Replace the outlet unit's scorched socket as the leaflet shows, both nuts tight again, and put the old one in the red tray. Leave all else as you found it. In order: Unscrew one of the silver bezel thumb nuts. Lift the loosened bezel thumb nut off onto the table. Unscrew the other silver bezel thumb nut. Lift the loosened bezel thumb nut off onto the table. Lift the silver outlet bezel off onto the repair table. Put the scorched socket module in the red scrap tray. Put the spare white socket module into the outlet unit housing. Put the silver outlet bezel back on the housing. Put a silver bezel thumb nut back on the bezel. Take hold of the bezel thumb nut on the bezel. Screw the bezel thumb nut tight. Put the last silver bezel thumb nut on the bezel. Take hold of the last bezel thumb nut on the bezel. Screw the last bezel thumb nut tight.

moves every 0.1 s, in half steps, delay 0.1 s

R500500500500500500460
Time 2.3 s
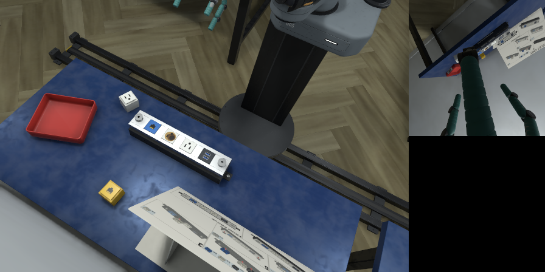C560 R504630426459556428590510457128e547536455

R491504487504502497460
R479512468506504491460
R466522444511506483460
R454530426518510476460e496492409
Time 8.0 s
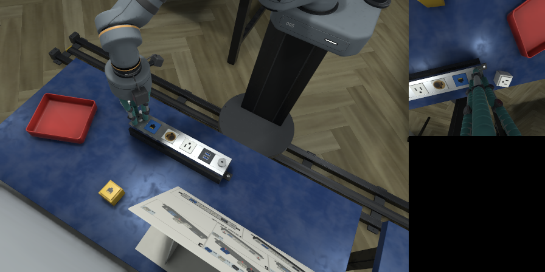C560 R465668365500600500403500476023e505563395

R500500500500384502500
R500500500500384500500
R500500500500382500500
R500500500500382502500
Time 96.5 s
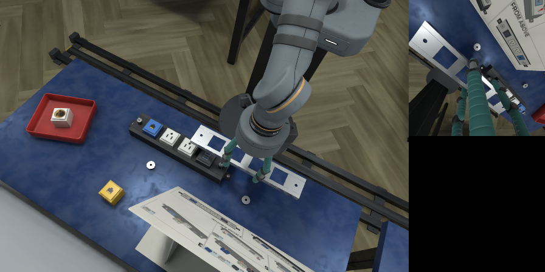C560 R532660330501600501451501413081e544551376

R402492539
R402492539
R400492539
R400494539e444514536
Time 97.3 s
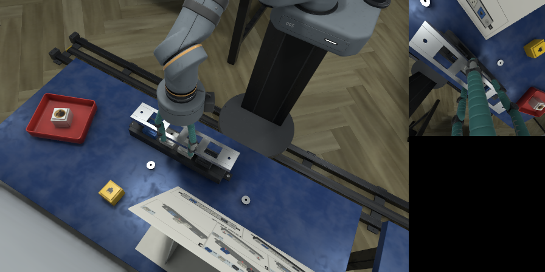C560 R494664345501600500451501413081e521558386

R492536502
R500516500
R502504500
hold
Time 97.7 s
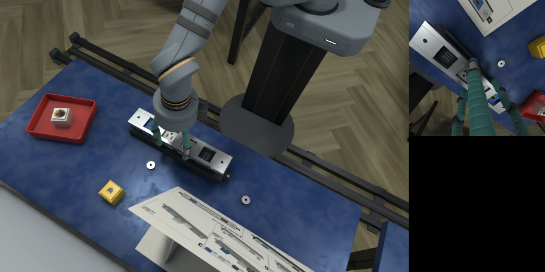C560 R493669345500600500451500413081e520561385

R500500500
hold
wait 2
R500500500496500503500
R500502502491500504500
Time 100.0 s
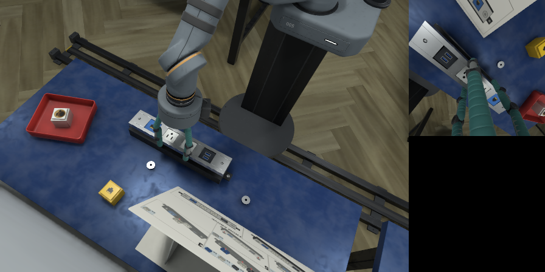C560 R493671346497600492451492413081e520559389

R496502499505500497500
R497504496507500496500
R499504494507500496500
R499502496505500497500
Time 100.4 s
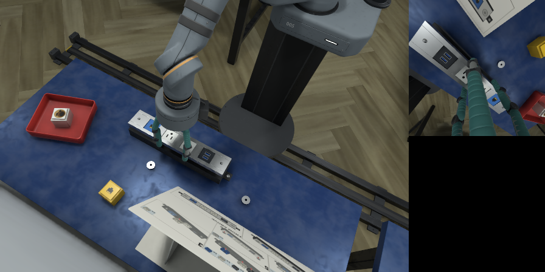C560 R493672346499600497451497413081e519562385

R500502498504500497500
R500504498
R500506500500500500500
hold
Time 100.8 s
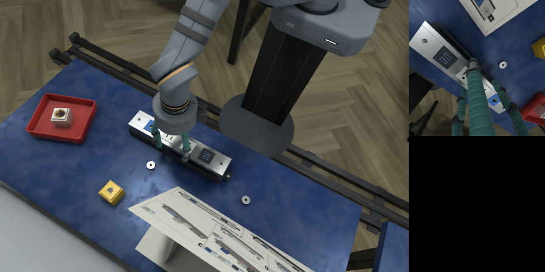C560 R493672345501600501451501413081e519563384

hold
R500500500500500500500
hold
hold
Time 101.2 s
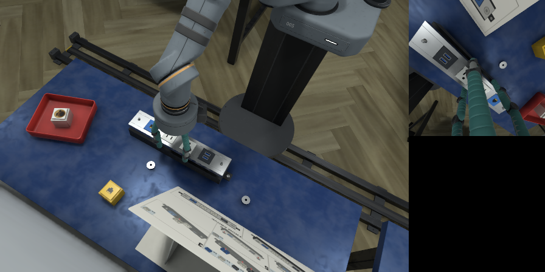C560 R493672345501600501451501413081e519563384

hold
R500500500500500500514
hold
hold
hold
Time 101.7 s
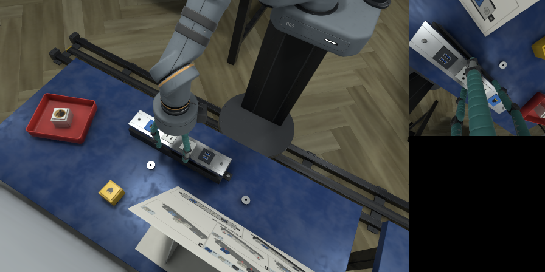C560 R493672345501600501451501413093e519563384

R500492500498500498500
R500472500494500499500
R509450494485500497460
R530432477468500492460
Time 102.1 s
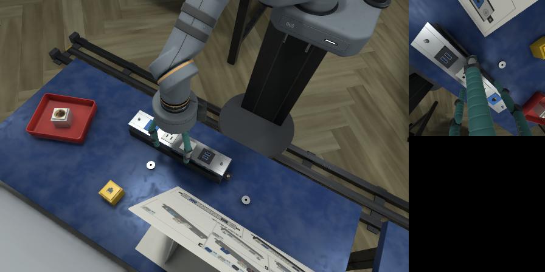C560 R493668345501600497451498413095e520558388

R551436459453498491460
R567460448451500492460
R577484439455500491461
R583496436463500491500
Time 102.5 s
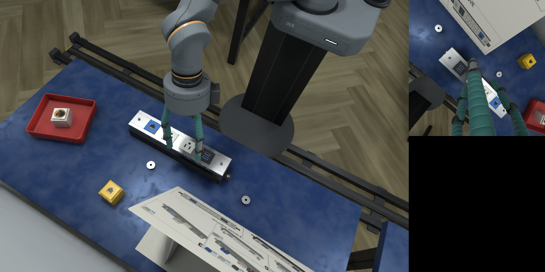C560 R505658336506594466451473417072e525550400

R587498435474500493500
R591498436491500498500
R589502437508500500500
R582512442523500503500e558490404
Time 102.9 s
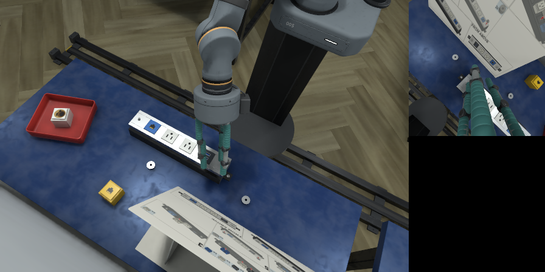C560 R524657322509588454450464422046e534550393

R574518450532500506500
R563534460538500506500
R552560467547500509500
R534574479545500511500
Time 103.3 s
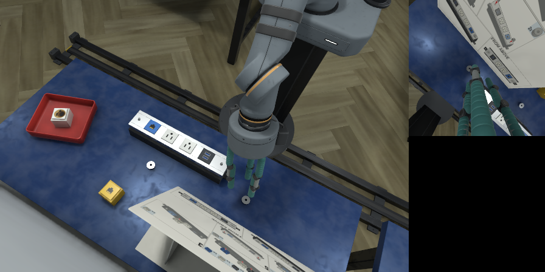C560 R539663312506597477451483414046e547555369

R516566491535502511500
R504542501520502508500
R498518502
R498506500502500502500
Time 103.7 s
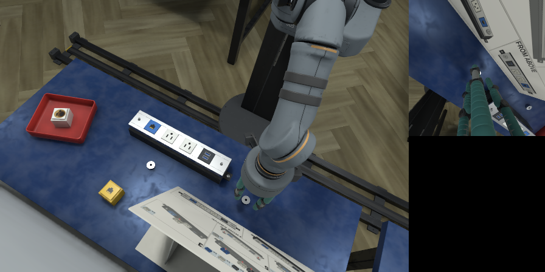C560 R542674310500600500451500413046e552565357

hold
hold
hold
hold
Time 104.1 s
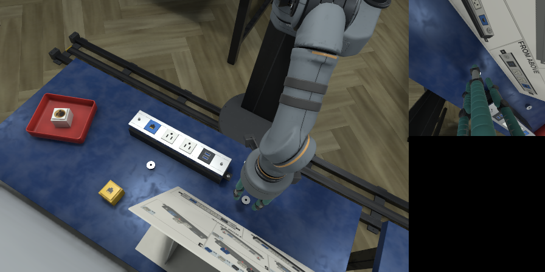C560 R542675310500600501451500413046e552566357

hold
hold
R500518500500500500490
R500536500
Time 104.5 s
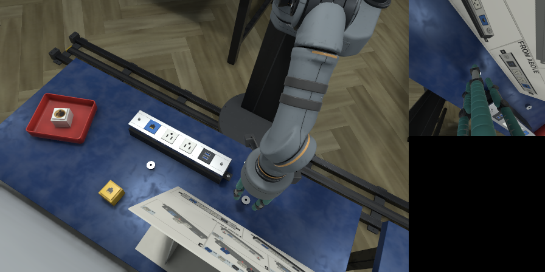C560 R542676310500600500451500413044e552567356

R500538500
R500528500498500500479
R500516500
R500506500
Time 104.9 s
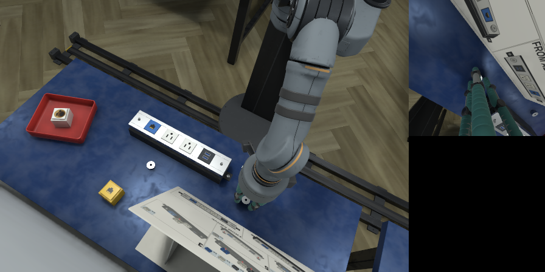C560 R542683310500600500451500413025e552571355

hold
hold
hold
hold
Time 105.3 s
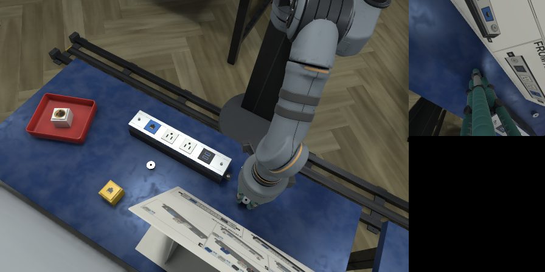C560 R542683310500600500451500413023e552571355

hold
R498478502500490500500
R495452505500476500500
R484432520502456500500
R470424535502436500500
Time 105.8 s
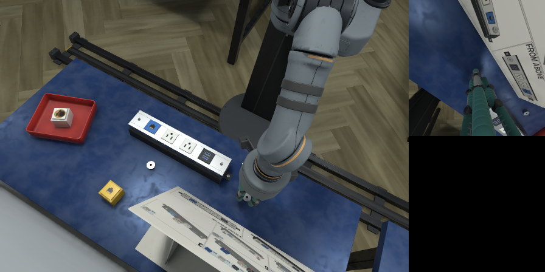C560 R540674312500600500468499405022e551564358

R457430552502424500500
R448440564502418500500
R444448567502422500500
R448456564502430500500
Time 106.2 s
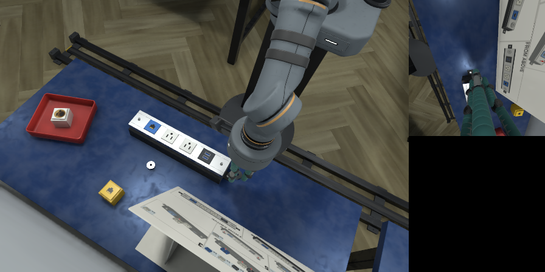C560 R530660324500600499526499404023e544552372

R463482546502448502500
R479510527502468502500
R490516510502484500500
R496508503500494500500
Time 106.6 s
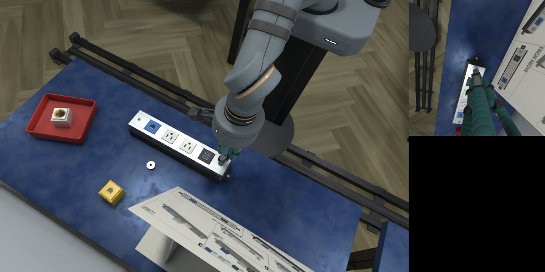C560 R524659331500600500551500414022e541550376

hold
R500500502
hold
hold
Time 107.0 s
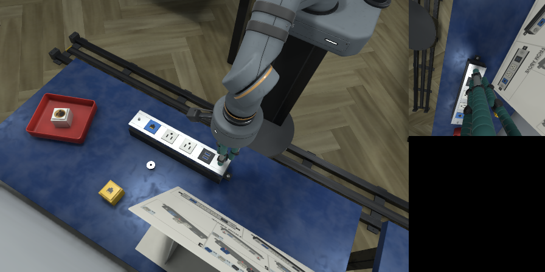C560 R524659332500600500553500415022e540550377

hold
R500512500
R500526500
R500530500
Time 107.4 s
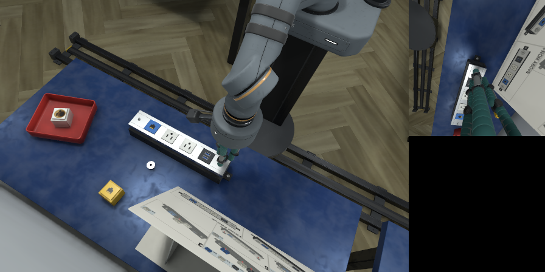C560 R524662332500600500552500415022e540552375

R500526500
R500518500
R500512500
R500508500
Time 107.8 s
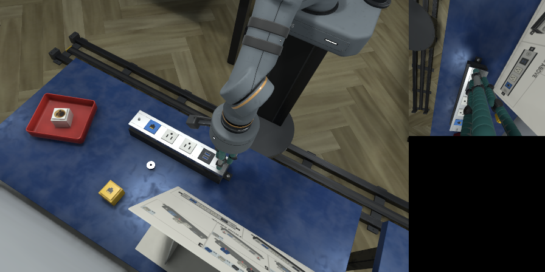C560 R524666332500600500552500415022e539554374

R500504500500508500500
R500502500500548500500
R500502500500592500500
R500502500500612498500
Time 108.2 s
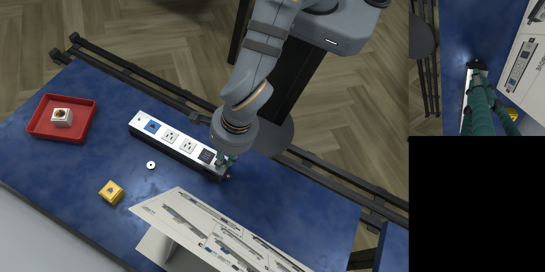C560 R524667332500600500519500402022e539554373

R500502500500616498500
R500502500500616498500
R500502500500616498500
R500502500500616498500
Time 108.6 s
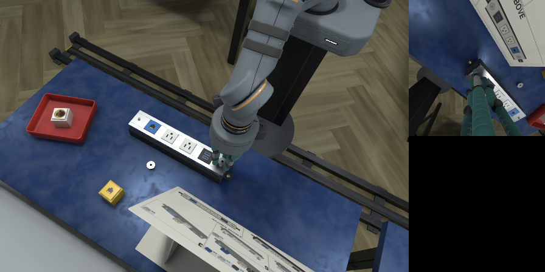C560 R524667332500600500437500423022e540553372

R500502500500616498500
R500502500500618498500
R500502500500618498500
R500502500500616498500
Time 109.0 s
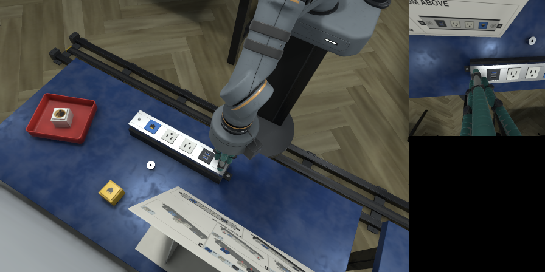C560 R524667332500600500400500501022e541552371

R500502500500616498500e498502500
R500502500500616498500
R500502500500616498500
R500502500500616500500
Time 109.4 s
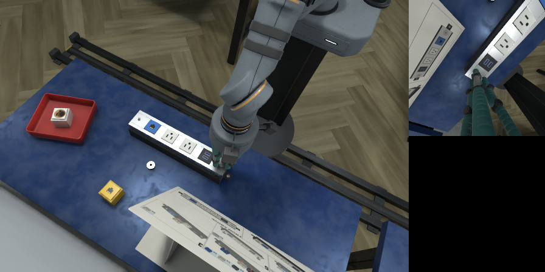C560 R524667332500600500437500577022e541552370

R500502500500616500500
R500502500500616498500
R500502500500616500500
R500502500500616500500
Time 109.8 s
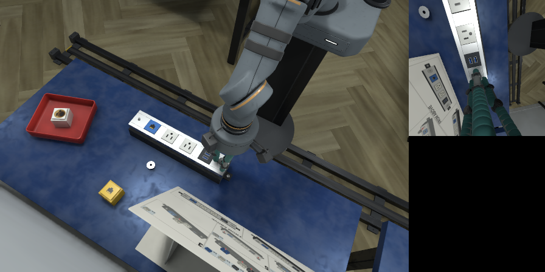C560 R524667332500600500520500598022e543551369

R500502500500616500500
R500502500500616500500
R500502500500616498500
R500502500500618498500
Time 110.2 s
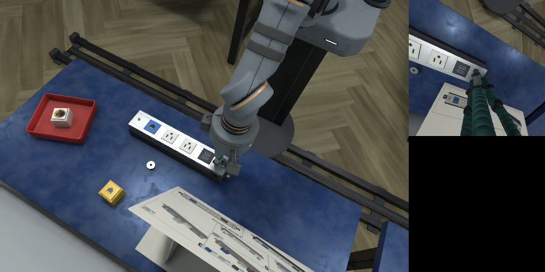C560 R524667332500600500588500547022e544551368

R500502500500616500500
R500502500500616500500
R500502500500608500500
R500502500500568500500
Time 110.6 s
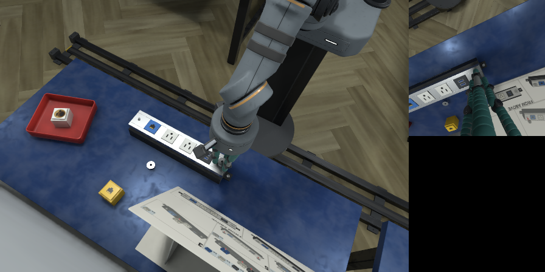C560 R524667332500600500593500464022e546551367

hold
hold
hold
R500502500500450500510
